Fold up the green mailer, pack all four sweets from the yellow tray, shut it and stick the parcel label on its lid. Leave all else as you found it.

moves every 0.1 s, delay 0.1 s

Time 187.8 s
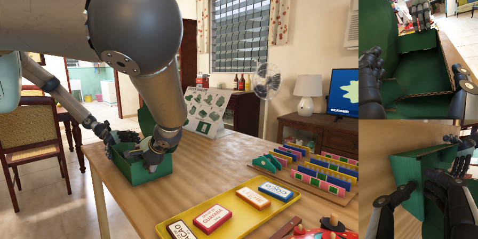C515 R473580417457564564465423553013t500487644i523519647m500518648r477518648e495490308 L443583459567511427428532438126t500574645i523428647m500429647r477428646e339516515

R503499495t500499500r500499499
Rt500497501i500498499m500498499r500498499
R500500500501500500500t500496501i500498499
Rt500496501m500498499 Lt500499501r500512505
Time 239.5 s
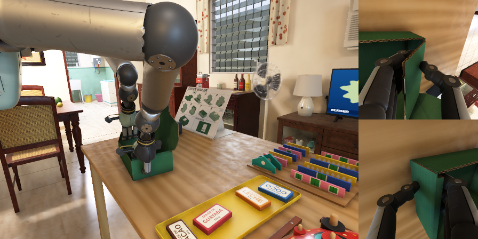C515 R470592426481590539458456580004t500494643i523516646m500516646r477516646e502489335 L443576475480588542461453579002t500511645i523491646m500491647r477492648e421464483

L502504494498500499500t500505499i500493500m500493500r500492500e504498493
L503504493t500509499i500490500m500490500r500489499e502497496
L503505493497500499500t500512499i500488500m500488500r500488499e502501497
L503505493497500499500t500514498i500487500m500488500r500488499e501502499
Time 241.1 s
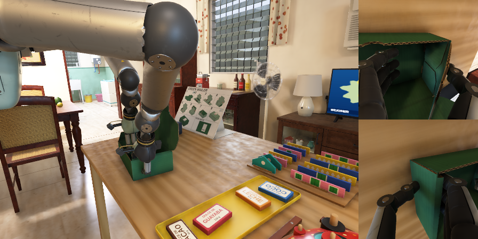C515 R470592426481590539458456580004t500494643i523516646m500516646r477516646e502489335 L447582467482591537460459582082t500557644i523457646m500457647r477457647e424466479

Lt500483502
Lt500483501
L499502498t500484501
Lt500485500
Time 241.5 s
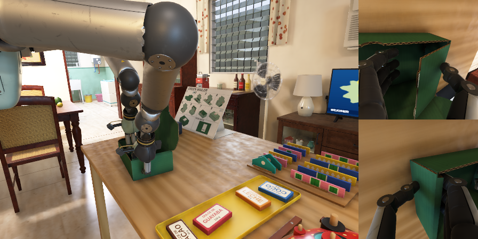C515 R470592426481590539458456580004t500494643i523516646m500516646r477516646e502489335 L447582467482591537460459582074t500549645i523457646m500457647r477457647e424466479

Lt500485499
hold
hold
hold
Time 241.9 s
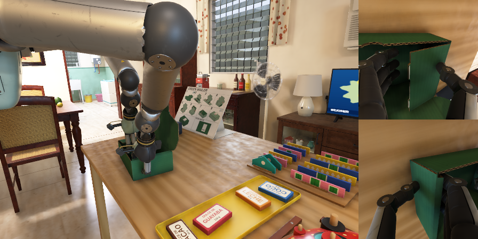C515 R470592426481590539458456580004t500494643i523516646m500516646r477516646e502489335 L447582467482591537460459582066t500541645i523457646m500457647r477457647e424466479

hold
Lt500494500
Lt500496500
Lt500497500
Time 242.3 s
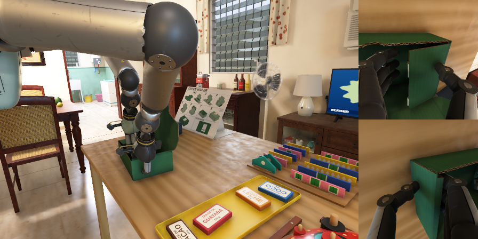C515 R470592426481590539458456580004t500494643i523516646m500516646r477516646e502489335 L447582467482591537460459582065t500540645i523457646m500457647r477457647e424466479

Lt500498500
L498498501t500498500
L497493504498500499500t500499500
L494488509494500497500t500499500
L492483514490499495500t500501500
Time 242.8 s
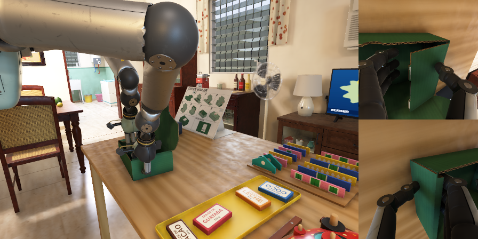C515 R470592426481590539459456580004t500494643i523516646m500516646r477516646e502489335 L447580468483592535460461583065t500540645i523457646m500457647r477457647e420463484

L490480518488499494500t500502500
L489479520486500493500t500503500
L488478520485501492500t500503500e447483544
L487476521485500492500t500503500e443484539
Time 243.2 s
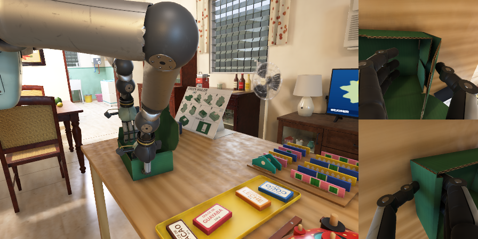C515 R470592426481590539459456580004t500494643i523516646m500516646r477516645e502489335 L443572475492598517456481588068t500542645i523457646m500457647r477457647e401455503

L487474523485500493500
L487472524485500493500
L486473525486500493500
L485476525486500493500e440508521
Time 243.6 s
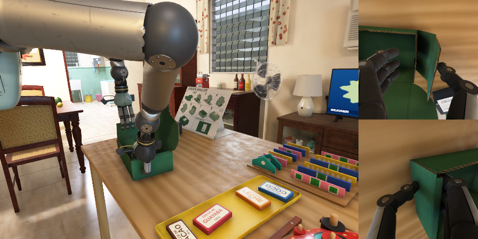C515 R470592426481590539458456580004t500494643i523516646m500516646r477516646e502489335 L439560485504600495456506590070t500544645i523457646m500457647r477457647e374451517

L489484519489500495500e457513514
L494494509e482509506
hold
L501499498
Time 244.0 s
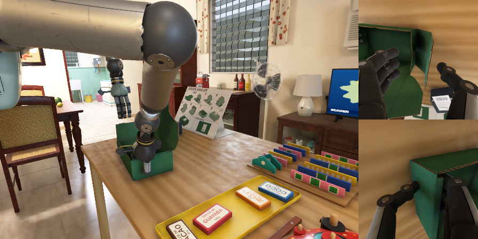C515 R470592426481590539458457580004t500494643i523516646m500516646r477516645e502489335 L435555491510598482457520588070t500544645i523457646m500457647r477457647e362455521

hold
hold
hold
L499500500
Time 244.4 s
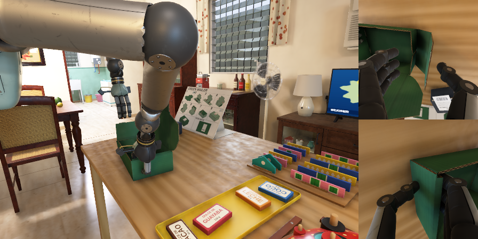C515 R470592426481590539458457580004t500494643i523516646m500516646r477516645e502489335 L435555491509598483457520588070t500544645i523457646m500457647r477457647e362455521

hold
hold
L498500502499500499500t500499500i500501500
L490502517494500497500t500496500i500504500m500504500r500504500
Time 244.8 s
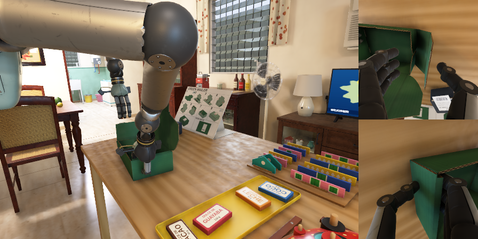C515 R470592426481590539458457580004t500494643i523516646m500516646r477516645e502489335 L435555491509598482457520588070t500544645i523457646m500457647r477457647e361455521

L482506533488500494500t500493500i500508500m500507500r500507500
L479513538485500492500t500490500i500510500m500510500r500510500
L480520535484500492500t500488500i500512500m500512500r500512500e467529505
L485528526483500492500t500488500i500512500m500512500r500512500
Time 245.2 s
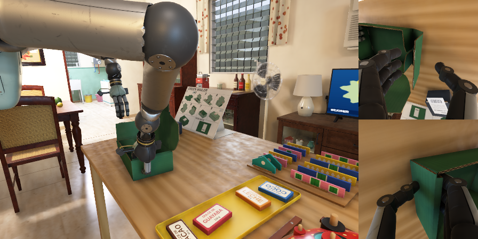C515 R470592426481590539458457580004t500494643i523516646m500516646r477516645e502489335 L429559504518592466459539583056t500538645i523465646m500464647r477464647e345464524

L491535517483500492500t500488500i500512500m500512500r500512500
Ri500485493r500487494 L497538506485500492500t500494500i500503500m500504500r500503500
L502538496487500492500t500493498i500503499m500504499r500504499
L505534488490500494500t500499500i500501500m500502500r500502500
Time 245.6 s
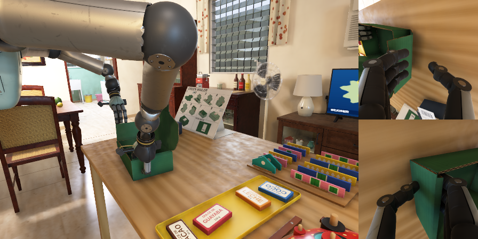C515 R470592426481590539458457580004t500494643i523516646m500516646r477516645e502489335 L426574510527578444465562570034t500527645i523475646m500475647r477475647e345477525

L507526485494500496500t500496500i500504500m500505500r500505500
L508517483497500498500
L508508483499499499500t500497500i500501500m500502500r500502500
L507501484t500488496i500506498m500506498r500506498
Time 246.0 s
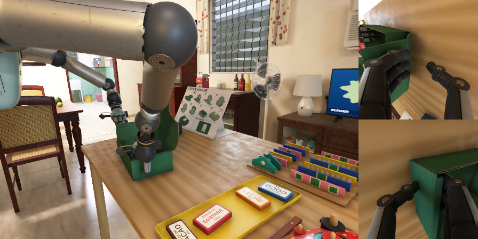C515 R470592426481590539458457580004t500494643i523516646m500516646r477515645e502489335 L429584504531572437469570564027t500523645i523478646m500479647r477479647e349483524

L506497485t500499500i500499500m500501500r500501500
L507493484t500494498i500503499m500504499r500504499e503496500
L508492483t500504502i500499502m500498501r500498501
L509492482
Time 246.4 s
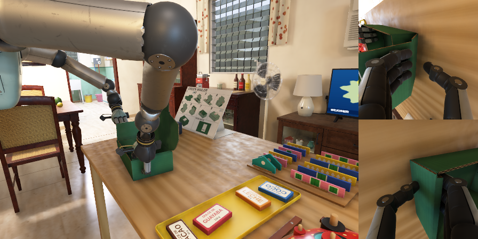C515 R470592426481590539458457580004t500494643i523515646m500516646r477515645e502489335 L432582497531572438468570564018t500518643i523480645m500482646r477482646e349482524

L510493480
L510496480
L510499480
L508500482502500501500i500499500
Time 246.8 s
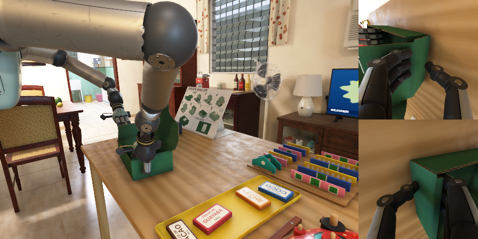C515 R470592426481590539458457580004t500494643i523516646m500516646r477515645e502489335 L436580489531572438468570564023t500521645i523481647m500480647r477480647e351483524

L507501484504500501500
L506501486505500502500
L506503487505500503500i500497501
L505504489505500503500i500494502m500496502
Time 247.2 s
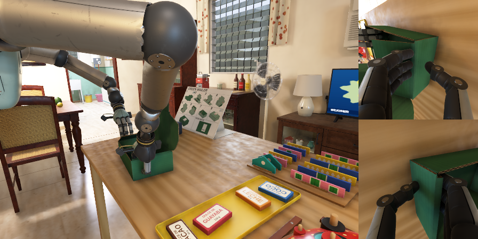C515 R470592426481590539458457580004t500493643i523515646m500515646r477515645e502489335 L439580484530576442467565568019t500522645i523485645m500485645r477481646e353483524

L503505491505500503500m500493503
Li500490504m500491504
Li500494502m500491503
L500502499501500500500i500500501
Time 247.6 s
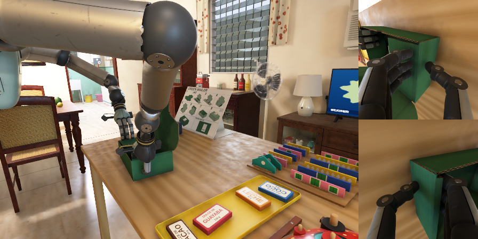C515 R470592425481590539459457580004t500494643i523515646m500515646r477515645e502489335 L440581481527579445465561571025t500522645i523478647m500479647r477480647e356482524

L499501500i500502499m500500499
Lm500503499r500501500
L498502502502500501500i500503499
L497503503504500502500i500503499
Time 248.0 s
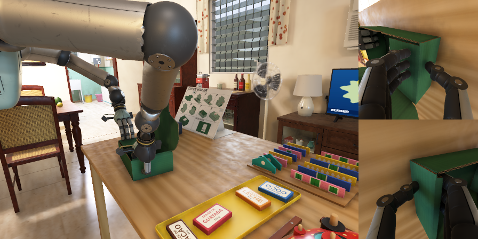C515 R470592425481590539459457580004t500494643i523515646m500515646r477515645e502489335 L440581481528579446466561571026t500522645i523478647m500478647r477479646e356482524

L498504501505500503500i500504499m500502500
L500506498505500503500r500502500
L500508497506500504500i500504499m500502500
L500508497508500505500i500504499m500502500e517496498
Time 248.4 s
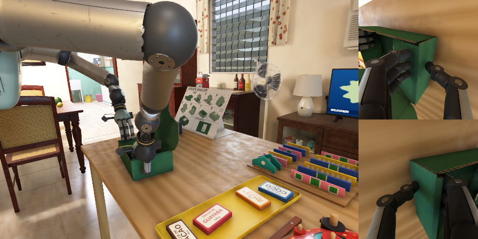C515 R470592425481590539458457580004t500494643i523515646m500515646r477515645e502489335 L440583481525584451464555575025t500522645i523479647m500479647r477480646e359481524

L500509498511499506500m500502500e521492497
L499510499514499507500i500504500e525492496
L498511500516500508500m500503499e529494494
L498511500515500508500
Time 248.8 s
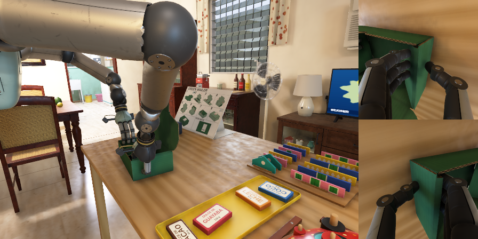C515 R470592425481590539459457580004t500494643i523515646m500515646r477515645e502489335 L441586480518592466459539583025t500522645i523479647m500479647r477479647e368478522

L499511501514500507500r500503500
L499511501512500507500m500503500
L499510501510500505500i500504499m500503500
L499509501508500504500i500504499
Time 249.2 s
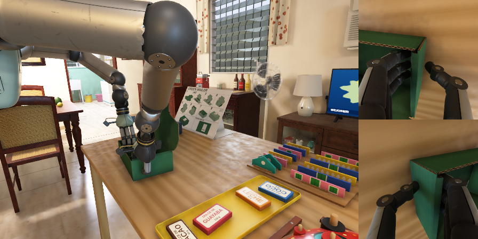C515 R470592426481590539459457580004t500494643i523515646m500515646r477515645e502489335 L441590480509598483457519588024t500522645i523480647m500480647r477480647e379478518

L497506501
hold
L496503503r500502499
hold
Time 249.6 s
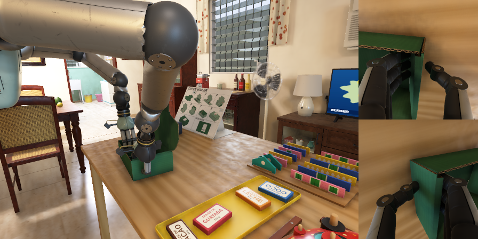C515 R470592426481590539459457580004t500494643i523515646m500515646r477515645e502489336 L441591480507599488457514589024t500522645i523480647m500480647r477480647e382478517

Lt500498500i500503499r500503499
L497503502500500500500t500495500i500501500m500501500r500501500
L497503502499500500500
L497503503497500499500t500495500i500501500
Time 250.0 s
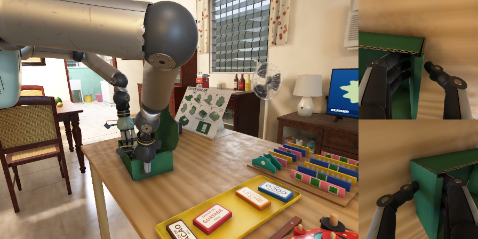C515 R470592426481590539459457580004t500494643i523515646m500515646r477515645e502489336 L441592480507599487457515589022t500519645i523479647m500479647r477479647e381478518

L497502503495500498500t500495500i500501500
L496501503494500497500t500495500
L496501503494499497500t500496498i500504499m500504499r500504499
L497500502496500498500t500488495i500510497m500510497r500510497
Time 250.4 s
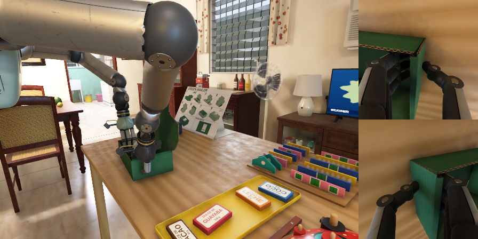C515 R470592426481590539459457580004t500494643i523515646m500515646r477515645e502489335 L441592480511597479457524587020t500515645i523478647m500478648r477478647e376480520

L498500502498500499500t500481490i500515495m500515495r500515495
L499500502499500499500t500480489i500516494m500516494r500516494
Lt500479490
Lt500480490i500515495r500515495
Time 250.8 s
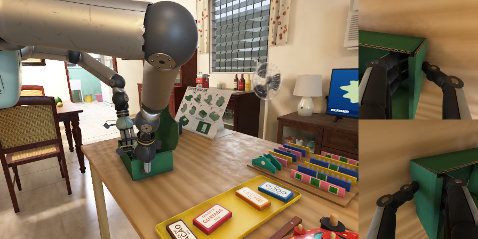C515 R470592426481590539458457580004t500494643i523515646m500515646r477515645e502489336 L441592480512596477458526587016t500514644i523479647m500479647r477480647e374480520

Lm500515495
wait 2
L497499502495500498500
L497499503490500495500
L497499503492500496500
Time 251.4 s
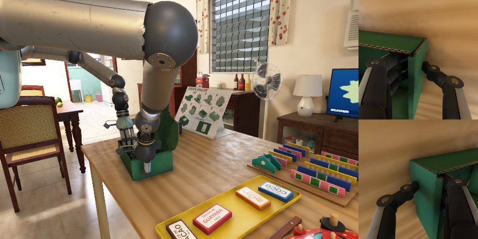C515 R470592426481590539458456580004t500494643i523515646m500515646r477516645e502489336 L440592480514595472458531585016t500513644i523479647m500480647r477480647e370481521

hold
hold
hold
hold
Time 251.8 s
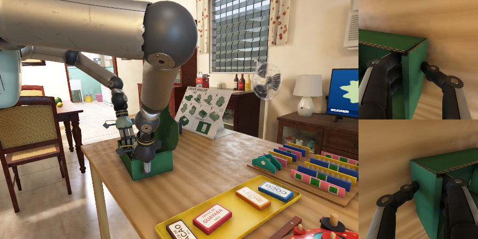C515 R470592426481590539458457580004t500494643i523515646m500515646r477516645e502489336 L440592481516593468459536584013t500512643i523480647m500481647r477481647e369482522

hold
L499499502495500497500t500483492m500514495
L498499502490500495500
L498499502492500496500
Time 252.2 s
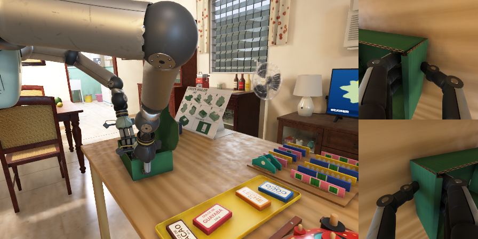C515 R470592426481590539458456580004t500494643i523515646m500515646r477515645e502489335 L440592481518591463460541582012t500511643i523481647m500481647r477482647e365483522

hold
hold
hold
hold
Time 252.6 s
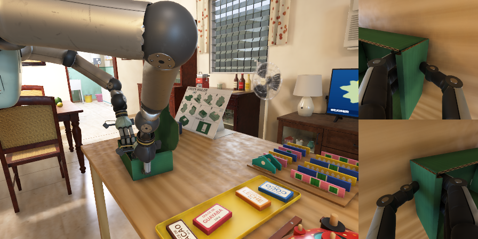C515 R470592426481590539458456580004t500494643i523515646m500515646r477515645e502489335 L440591481520589459461546580011t500510643i523481646m500482647r477482647e364483522

L500498498501500500500t500492497i500507498m500507498r500507498
L502497495504500502500t500501500i500500501m500500501r500500501
L503499493508500504500i500499500m500499500r500499500
L503502493512500506500e529492494
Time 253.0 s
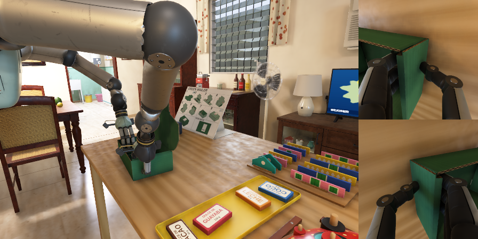C515 R470592426481590539458457580004t500494643i523515645m500515646r477515645e502489335 L440591481519591464460541582013t500513643i523481647m500482647r477482647e367482522

L503505492515500508500t500499499i500498499m500498499r500498499
L504506492517500509500t500499499i500498500m500498500r500498500
L504508492518500509500t500501499i500496500m500496500r500496500
L503508493517500508500i500498500m500498500r500498500
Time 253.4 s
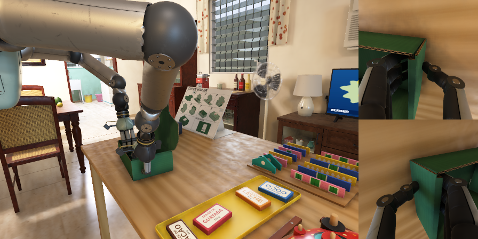C515 R470592426481590539458457580004t500494643i523515645m500515646r477515645e502489335 L441594480507599486456516588018t500516644i523480646m500480647r477481646e384480516

L502507495513500507500i500499500m500499500
L501506496509500505500t500497499i500501500
L501503497505500502500m500501500
L500501498t500495498
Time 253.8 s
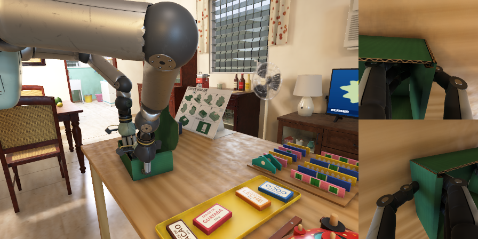C515 R470592426481590539458457580004t500494643i523515645m500515646r477515645e502489335 L441597479499600503456496590023t500519644i523478647m500478647r477478647e394480511

Lt500494498
Lt500493498i500501500
Lt500493498
Lt500501501m500502500r500502500
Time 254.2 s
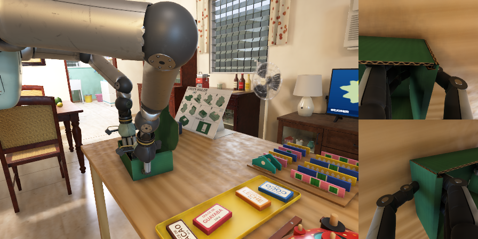C515 R470592426481590539458457580004t500494643i523515645m500515646r477515645e502489335 L441597479499600504456496589022t500518643i523478647m500478647r477479647e394480511

L500500498500500500500t500503501i500500499m500501500r500505500
Lt500503501i500499500
L499500500498500499500i500500501r500499500
L499499501496500498500t500491498i500504500m500505499r500502499
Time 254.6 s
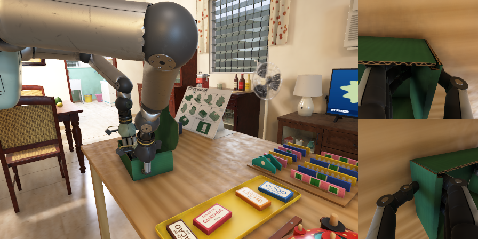C515 R470592426481590539458457580004t500494643i523515646m500515646r477516645e502489335 L441597479499600503456497590024t500521645i523478647m500479647r477481647e394480511

L498499502494500497500t500482493i500510497m500509497r500506497
L498499502491500496500t500477490i500513496m500512496r500512496
L498499502490500495500t500481491m500512496r500512496
L498500501490500494500t500482492i500511496m500512496r500512496
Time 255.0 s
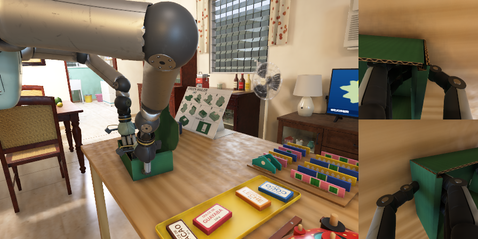C515 R470592425481590539458457580004t500494643i523515645m500515646r477515645e502489335 L441597480505600492456510589012t500514642i523483646m500484645r477484645e385481516

L499500500490500495500e481502508
L500499499491501495500i500507498r500508498
L500499499493501496500t500486494
L500499498495500497500i500506498m500507498r500507498
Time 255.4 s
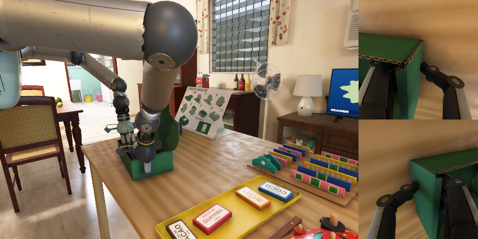C515 R470592425481590539458457580004t500493643i523515645m500515645r477515645e502489335 L440597481511597479457524587004t500510641i523488644m500488644r477489645e377482519

Lt500486495i500506498m500507498r500507498
Li500507498m500508498
L501499497499500500500m500508497r500508497
Lt500486494
